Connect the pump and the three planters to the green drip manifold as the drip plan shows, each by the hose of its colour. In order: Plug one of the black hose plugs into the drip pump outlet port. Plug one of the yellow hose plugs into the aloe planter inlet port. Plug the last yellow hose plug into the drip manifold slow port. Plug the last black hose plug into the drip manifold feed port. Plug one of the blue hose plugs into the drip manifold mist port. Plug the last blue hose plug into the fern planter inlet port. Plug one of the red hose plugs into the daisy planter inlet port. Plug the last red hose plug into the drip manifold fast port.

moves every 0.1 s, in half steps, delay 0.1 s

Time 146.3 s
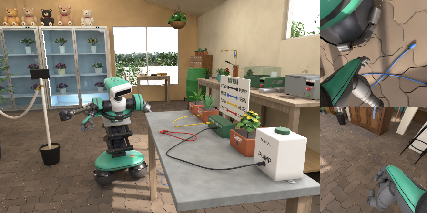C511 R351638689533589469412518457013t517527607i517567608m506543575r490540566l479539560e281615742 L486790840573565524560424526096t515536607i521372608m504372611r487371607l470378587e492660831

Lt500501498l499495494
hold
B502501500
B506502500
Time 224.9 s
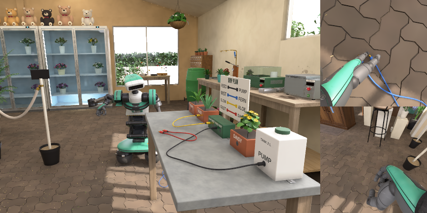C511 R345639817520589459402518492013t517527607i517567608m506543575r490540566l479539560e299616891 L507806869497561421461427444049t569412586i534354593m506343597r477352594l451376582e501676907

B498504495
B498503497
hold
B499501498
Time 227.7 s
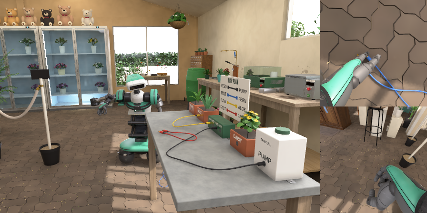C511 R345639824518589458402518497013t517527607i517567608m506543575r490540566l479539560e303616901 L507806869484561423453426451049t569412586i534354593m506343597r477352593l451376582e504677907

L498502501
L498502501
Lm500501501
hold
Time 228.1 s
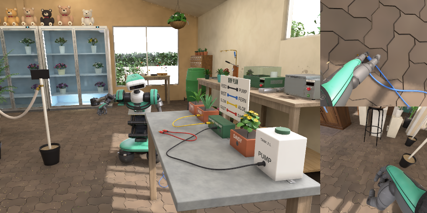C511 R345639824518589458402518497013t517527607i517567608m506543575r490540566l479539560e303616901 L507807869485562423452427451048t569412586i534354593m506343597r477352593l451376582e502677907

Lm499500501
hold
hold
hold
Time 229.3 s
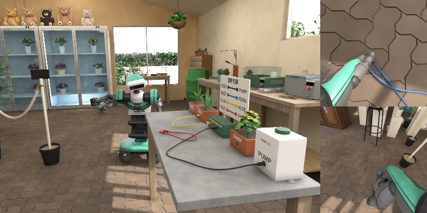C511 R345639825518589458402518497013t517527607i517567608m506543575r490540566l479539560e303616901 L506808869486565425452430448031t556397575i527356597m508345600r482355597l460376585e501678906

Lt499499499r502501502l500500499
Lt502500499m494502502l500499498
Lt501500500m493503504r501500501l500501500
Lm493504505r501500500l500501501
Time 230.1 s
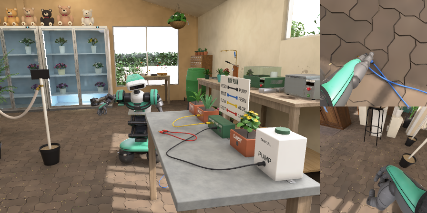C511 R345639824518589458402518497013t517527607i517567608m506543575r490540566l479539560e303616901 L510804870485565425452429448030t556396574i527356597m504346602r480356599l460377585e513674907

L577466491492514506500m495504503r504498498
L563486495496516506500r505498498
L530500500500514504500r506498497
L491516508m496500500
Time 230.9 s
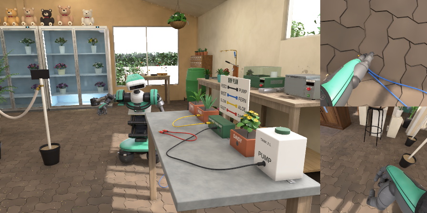C511 R345639824517589458402518497013t517527607i517567608m506543575r490540566l479539560e303616901 L516805870475562425450426456029t556396574i527356597m504349604r481354596l460378585e511675909

Lr506501501
Lm496499499r506501501
Lm496498498r506501502
Lm495498497r506501502
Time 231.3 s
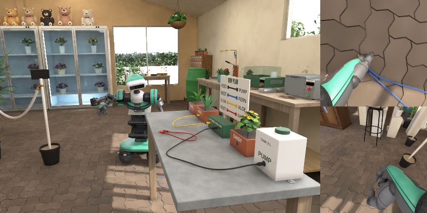C511 R345639824518589458402518497013t517527607i517567608m506543575r490540566l479539560e303616901 L516805870475562425450426456029t556396574i527356597m505348604r482354596l460378585e509675909

Lr506501502
L499500498m495498497
Lm495498498r507500500
Lm495499499
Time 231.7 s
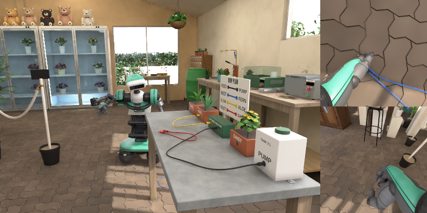C511 R345639824518589458402518497013t517527607i517567608m506543575r490540566l479539560e303616901 L516805870475562425450426456030t556396574i527356597m505347602r482354596l460378585e509675908

Lm495499498
Lm494498498
Lm494498498r506501500
hold
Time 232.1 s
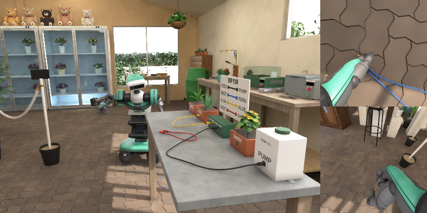C511 R345639824518589458402518497013t517527607i517567608m506543575r490540566l479539560e303616901 L516805870475562425450426456030t556396574i527356597m505346602r482354596l460378585e509675908

Lr506503502
Lm493499498
Lm499500500r500501501
Lt502501501i501500499m499499499r500501502
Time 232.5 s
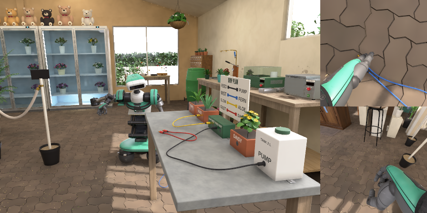C511 R345639824518589458402518497013t517527607i517567608m506543575r490540566l479539560e303616901 L516805870475562425450426456030t556396574i527356597m505347602r481355596l460378585e509675908

L500500500t507505503i504499498m500498498r500501502l499499500
Lt507508507i506498497m500497497r499500501l496499499
Lt509512510i506498497m500497496r497499499l493499498
Lt505507506r496497496l493500498
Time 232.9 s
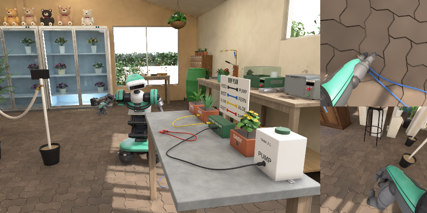C511 R345639824518589458402518497013t517527607i517567608m506543575r490540566l479539560e303616901 L516805870475562426450426456040t564405581i533355594m506345600r480354596l456376584e509675908

Lt504505503l495500498
Lt502503501
Lt502504502
L500496500l499498497
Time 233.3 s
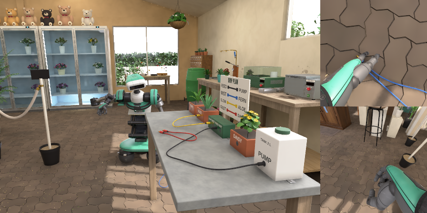C511 R345639824518589458402518497013t517527607i517567608m506543575r490540566l479539560e303616901 L516805870475562426450426456046t568410585i534354593m506344600r477352593l451378585e509676908

L502482499500496500500e537486521
L506468498500492500500e561474526
L504470505499484498500e551476522
L496484521498474496500
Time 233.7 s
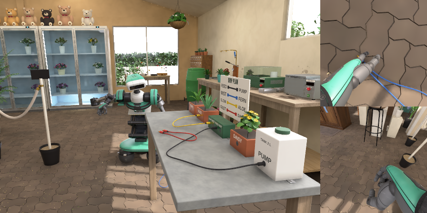C511 R345639824518589458402518497013t517527607i517567608m506543575r490540566l479539560e303615901 L517801871482562424453426451048t569412586i534354593m506344600r477352593l451377583e518672912

L492494523498474496500
hold
hold
hold
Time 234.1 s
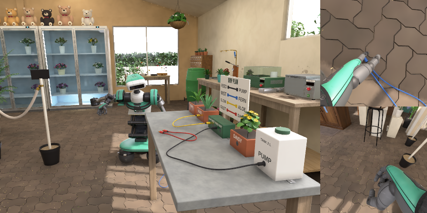C511 R345639824518589458402518497013t517527607i517567608m506543575r490540566l479539560e303616901 L517800873490562422457427448048t569412586i534354593m506344600r477352593l451377583e518672914

hold
B502504500
B505511500
B507516500
B505511500
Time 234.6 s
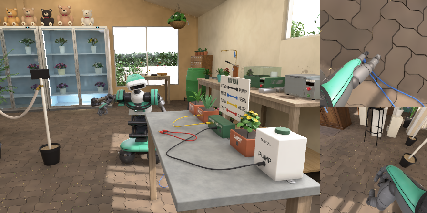C511 R350639822517589458402518497013t517527607i517567608m506543575r490540566l479539560e307616900 L521800871489562422457427448048t569412586i534354593m506344600r477352593l451377583e521672912

hold
hold
hold
hold
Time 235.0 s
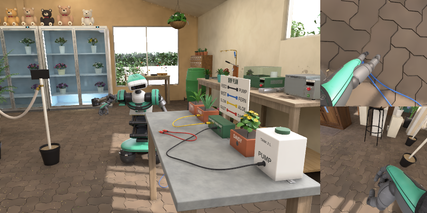C511 R349639822518589458402518497013t517527607i517567608m506543575r490540566l479539560e307616899 L521800871489562422457427448048t569412586i534354593m506344600r477352593l451377583e522672912

hold
hold
hold
hold
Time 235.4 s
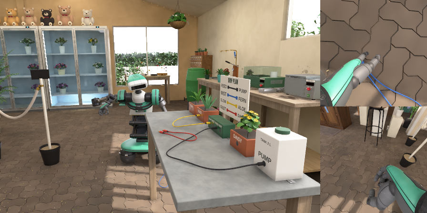C511 R349639822518589458402518497013t517527607i517567608m506543575r490540566l479539560e308616899 L521800871489562422457427448048t569412586i534354593m506344600r477352593l451377583e522672911

L487506495499504498500
L477512488499508498500
L480516489
L494518496
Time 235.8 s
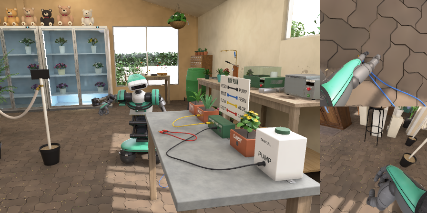C511 R349639822518589458402518497013t517527607i517567608m506543575r490540566l479539560e307616899 L518803869487561422454427450048t569412586i534354593m506344600r477352593l451377583e518674910

L500518500
L500516500
L500514500
L499512503499500498500
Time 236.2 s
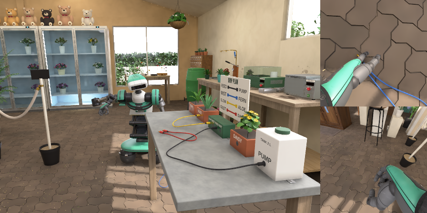C511 R349639822518589458402518497013t517527607i517567608m506543575r490540566l479539560e307616899 L518806869487561422454427450048t569412586i534354593m506344600r477352593l451377583e511676908

hold
L500502500
Lm500497496
Lm500497496
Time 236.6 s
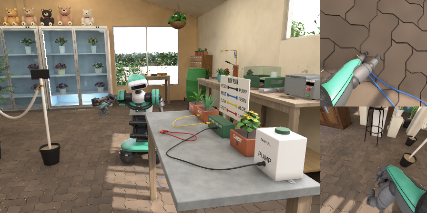C511 R349639822518589458402518497013t517527607i517567608m506543575r490540566l479539560e307616899 L518807869487561422454427450048t569412586i534354593m506344599r477352593l451377583e507677907

Lm500499499
Lt499498499i499500501m500499499
Lt497494496i496501502r501501501l500499498
Lt494489491i494502503m499502502r503502502l503498498
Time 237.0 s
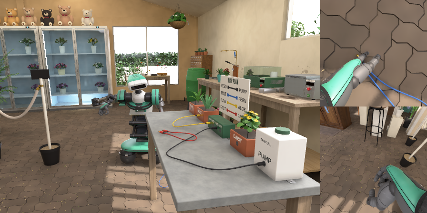C511 R349639822518589458402518497013t517527607i517567608m506543575r490540566l479539560e307616899 L518807869488563423454428448044t567408583i532355595m507345600r477353594l451377584e506677906

Lt494489490i494502503m498502503r505502503l506498499
Lt492492494m498501501r504502503l507499501
Lt491495498m497501501r503501501l506500501
Lm496499498r502501502l503500500
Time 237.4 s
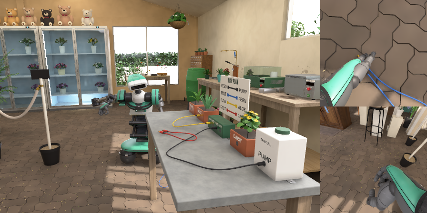C511 R349639822518589458402518497013t517527607i517567608m506543575r490540566l479539560e307615899 L518808869490565425454430446031t558398575i527356597m508347603r481355597l459377585e504678905

Lm495499498l501500500
L500504500500500500500t500499499m495499499e500500500
R506498498 Lm491501500e509498505
Li500499499m486501501r499501501
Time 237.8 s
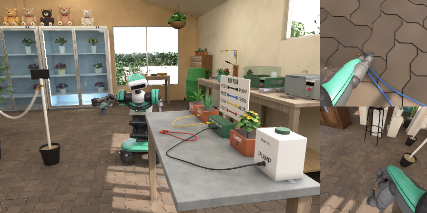C511 R349639822518589458402518497013t517527607i517567608m506543575r490540566l479539560e308616899 L515810868491569428454433441031t556396575i527356597m517344597r487353595l460377585e497679900

Lm482503504r497503503
Li500501500m481502503r496503503
Lm481502503r495503502
Lm481503503r496502502
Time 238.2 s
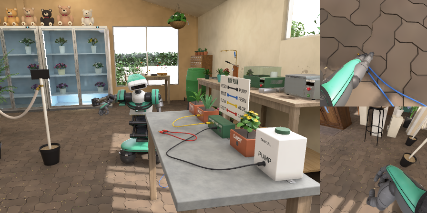C511 R349639822518589458402518497013t517527607i517567608m506543575r490540566l479539560e308616899 L516810868491569428454433441030t556396575i527357597m513345599r484354596l460377585e497679900

L514490512488502503500m480503504
L512478517489502505500m479504504r496502503e600484566
L513462514m479504505r497503503e629472582
L504448505490498511500m483503502r500501501e626464576
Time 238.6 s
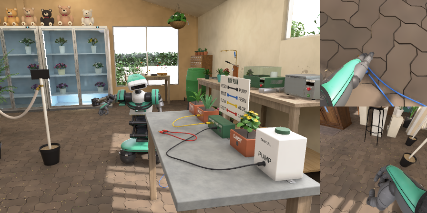C511 R350639822518589458402518497013t517527607i517567608m506543575r490540566l479539560e307616899 L517806871490569429453434442029t556396575i527357596m498348604r475357598l460377585e510677908

L501446497490492511500m490503501r503500500
R498500501 L492464501494486511500m493502501r505500500
L486490508497476512500m494500499r506499500
L491524504498480510500m496499498r508499500
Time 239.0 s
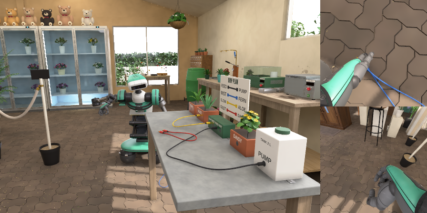C511 R350639822518589458402518497013t517527607i517567608m506543575r490540566l479539560e307615899 L516801871494567426465429439028t556396575i527357596m497350605r474357598l460377585e521672914

L498548501m497499499r509499501
L498538501m497498498r510499500
L498516505m495499498r510500500
Lm496499498r510500501
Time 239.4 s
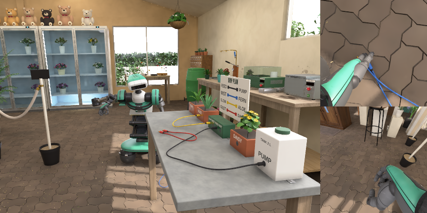C511 R349639822518589458402518497013t517527607i517567608m506543575r490540566l479539560e307615899 L516807871494566426467428439029t556396575i527357596m501348604r477356598l460377585e510676910

Lm496499498r510499500
Lm497498497r511500500
Lm497498497r512502502
Lm497497496r512501501
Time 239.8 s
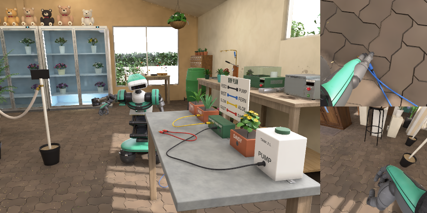C511 R349639822518589458402518497013t517527607i517567608m506543575r490540566l479539560e307615899 L515807871495567426467429438028t556396575i527357596m503349604r480356598l460377585e510676909

Lr512499498
hold
Lr511499498
Lm495496495
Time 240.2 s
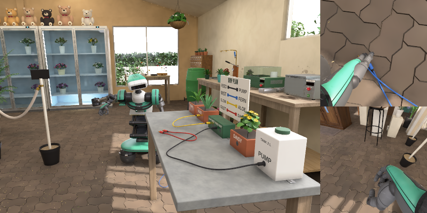C511 R349639822518589458402518497013t517527607i517567608m506543575r490540566l479539560e307615899 L515808871495568426468429437028t556396575i527357596m505349604r482355597l460377585e510676909

Lr511500499
L506496498
L506492498r511500500
Lm493497496r510500499
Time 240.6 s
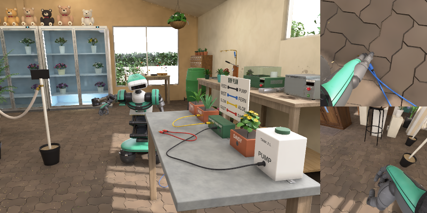C511 R350639822518589458402518497013t517527607i517567608m506543575r490540566l479539560e308615899 L516807871495567426467429438030t556396575i527357596m507346601r484353595l460377585e511676910

L500494500m491498497r509501501
hold
Lm490498498r508501502
L500498500m489498498r508502503
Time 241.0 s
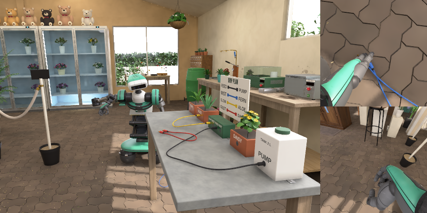C511 R350639822518589458402518497013t517527607i517567608m506543575r490540566l479539560e308615899 L516806871495567426467429439031t556396575i527357596m507345599r484353595l460377585e512676910

Lm489500499r508503503
Lm489499498r508504504
Lm488499497
Lm488500499
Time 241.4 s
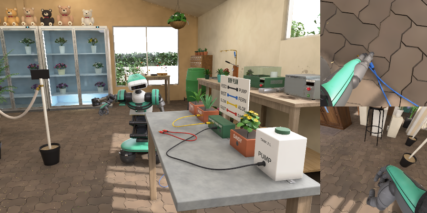C511 R350639822518589458402518497013t517527607i517567608m506543575r490540566l479539560e307615899 L516806871495567426466429439031t556396575i527357596m506345600r483355597l460377585e512676911

Lm488500499r508502502
Lm488501501
Lm499502502r500501500
Lt503502501i501499500m499501501r501500500
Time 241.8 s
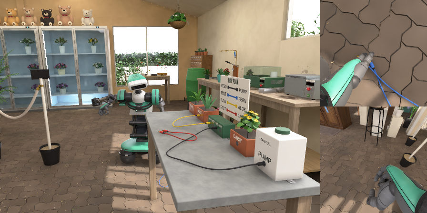C511 R350639822518589458402518497013t517527607i517567608m506543575r490540566l479539560e307615899 L516806871495567426467429439030t556396575i527357596m505346601r481356598l460377585e512676911

Lt506505503i504498498m500499499r499498498l499500500
Lt507509508i506498497m499497497r498497497l496500499
Lt507510509i506499497m499498497r497498497l493500498
Lt507510507r497498498l492499497
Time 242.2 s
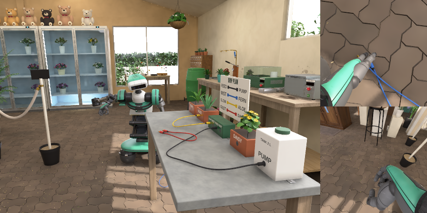C511 R350639822518589458402518497013t517527607i517567608m506543575r490540566l479539560e307615899 L516806871495567426467429439041t563405582i533355594m506344600r479353595l456377584e512676911

Lt503505504m500499498
hold
Lt502502501
L499500498499498498500t503503501
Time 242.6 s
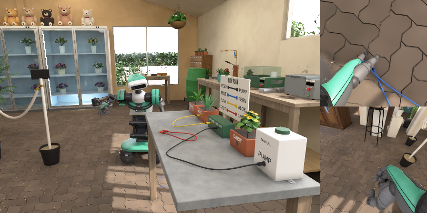C511 R350639822518589458402518497013t517527607i517567608m506543575r490540566l479539560e307615899 L516806871495567426466429439046t567411586i535354593m506346602r477352593l450376582e512676911

L498498494496492495500
L496496491493484494500
L498496490492480492500
L496498491492484492500
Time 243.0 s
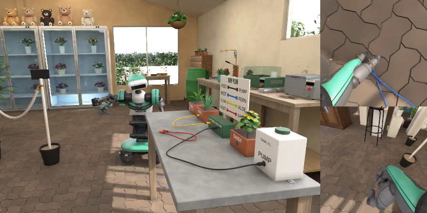C511 R350639822518589458402518497013t517527607i517567608m506543575r490540566l479539560e307615899 L516806869504564423469428438047t569412587i535354593m506346602r477352593l450376582e509677911

L498500494
L499502498
hold
hold
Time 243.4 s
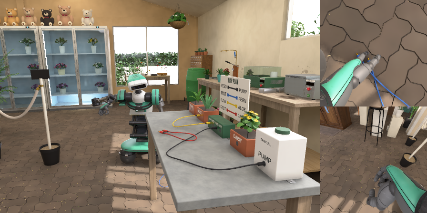C511 R350639822518589458402518497013t517527607i517567608m506543575r490540566l479539560e307615899 L516806869508562422470427439047t569413587i535354593m506346602r477352593l450376582e506678910

hold
L498502501
L498502501499498498500
hold
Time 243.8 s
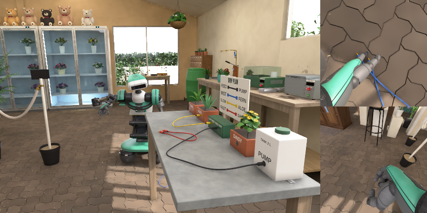C511 R350639822518589458402518497013t517527607i517567608m506543575r490540566l479539560e307615899 L515806869509562422470427439047t569413587i535354593m506346602r477352593l450376582e505678909

Lm500496494
Lm499495493
Lm499497495
Lm500498497
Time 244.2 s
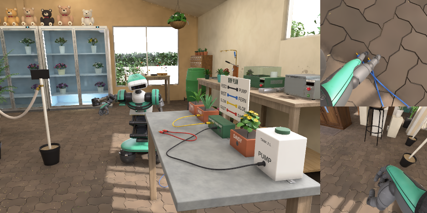C511 R350639822518589458402518497013t517527607i517567608m506543575r490540566l479539560e307615899 L515806869509562422470427439048t569413587i535354593m505345600r477352593l450376582e504678909

hold
Li499501502m500497496
Lt499498498i498501502
Lt495493495i496501502m499498497r501500501l501500500
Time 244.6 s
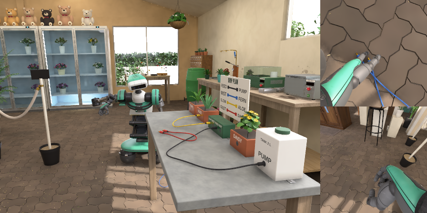C511 R350639822518589458402518497013t517527607i517567608m506543575r490540566l479539560e307615899 L515806869509562422470427439048t569412586i534355594m506343598r477352593l450376582e504678909

Lt493489492i494501502m499501501r503501502l503500501
Lt490488491i494501502r504502502l507500502
Lr504500501l508501503
Lt493495497m499500500l506501502
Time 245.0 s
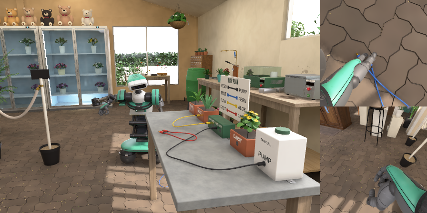C511 R350639822518589458402518497013t517527607i517567608m506543575r490540566l479539560e307615899 L515806869509562422470427439033t559399577i527356596m506346602r480354596l457376584e504678909

Lr503502502
Ll501500500
Lt499499499m498499498r503502502
Lr503501501
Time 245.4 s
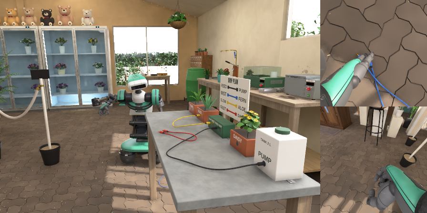C511 R350639822518589458402518497013t517527607i517567608m506543575r490540566l479539560e307615899 L515806869509562422470427439030t556397575i526356596m506347603r481355597l460377585e504678909

Lm497499497r503501501
Lr503501501
L500496500500502500500m497498496r504501501
L500478500500504500500m497498495r504501501
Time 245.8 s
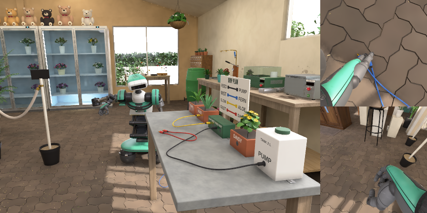C511 R350639822518589458402518497013t517527607i517567608m506543575r490540566l479539560e307615899 L515806869509562422470427439029t555396575i526356596m506349605r482356598l460377585e505678909

L502462495500510500500m496497495r504501501
L510468472501522502500m496497494
L515486448501532502500m496498495r504501501
L508506457499532503500m496497495
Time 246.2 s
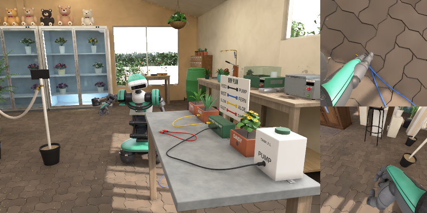C511 R350639822518589458402518497013t517527607i517567608m506543575r490540566l479539560e307615899 L517801863498562422462427443030t555396575i526356596m505345599r482357599l460377585e516674912

L496516485498526501500m496500499r504500501
L492524501500516500500m496501501
L494526502500510500500m496502503r503498499
L494518502m495502504r502496496
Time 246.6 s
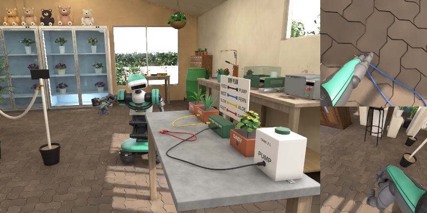C511 R349639822518589458402518497013t517527607i517567608m506543575r490540566l479539560e307615899 L515804862488563423455427448031t555396575i526356596m506344596r484358601l460377585e510676908

L501500497498500501500m494503505r502498498
L500500500r501497496
Lm494504505
Lm494504505
